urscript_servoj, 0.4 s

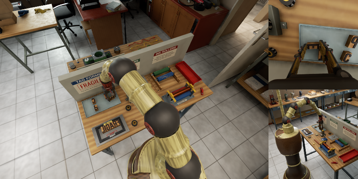R joints -32 45 28 73 0 34 3, 588 347 38, 0 0 -100, -49 87 0, 50. Torso joints 383. Base. Camera 49 191 1000, 53 -5 -85, -9 -100 0
servoj([-0.5546, 0.7839, 0.4926, 1.2661, 0.0023, 0.5975, 0.0444])
rq_move(159)
set_torso([0.383])
set_base([0.000, 0.000, 0.0000])

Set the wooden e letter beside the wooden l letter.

servoj([-0.5544, 0.7777, 0.4916, 1.2697, 0.0016, 0.6025, 0.0448])
rq_move(171)
